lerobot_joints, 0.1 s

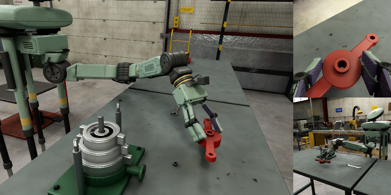R joints -14 90 67 63 104 62 -4, 974 -293 77, 55 -51 -66, -68 -73 0, 66. Torso joints 582. Base. Camera 925 -781 359, -25 89 -38, 96 29 4
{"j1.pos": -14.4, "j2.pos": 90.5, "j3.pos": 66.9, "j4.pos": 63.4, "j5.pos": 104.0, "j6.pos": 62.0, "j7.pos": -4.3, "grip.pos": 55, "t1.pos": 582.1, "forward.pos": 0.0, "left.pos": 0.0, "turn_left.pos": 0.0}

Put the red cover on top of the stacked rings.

{"j1.pos": -15.2, "j2.pos": 92.9, "j3.pos": 66.4, "j4.pos": 70.3, "j5.pos": 104.3, "j6.pos": 64.7, "j7.pos": -10.8, "grip.pos": 47, "t1.pos": 582.4, "forward.pos": 0.0, "left.pos": -0.2, "turn_left.pos": 0.0}
